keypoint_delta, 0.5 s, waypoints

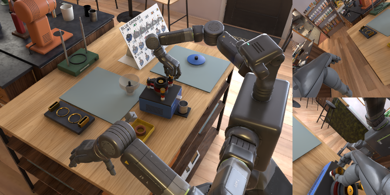R 115 956 1206, 1 100 -1, 92 -1 -40, 30, tips 15 24 124, 24 69 125, 7 69 126, -10 40 66, -22 39 60. L -170 734 497, 0 100 0, 90 0 -44, 96, tips 15 12 123, 21 -106 124, 4 -106 125, -13 -107 122, -28 -104 102. Base. Camera 1142, -2 68 73, 100 2 0

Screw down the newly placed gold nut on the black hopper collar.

R500501498513499497485500509t500506500i500489500m500493500r500500500l500499499 L500500500 B500500500
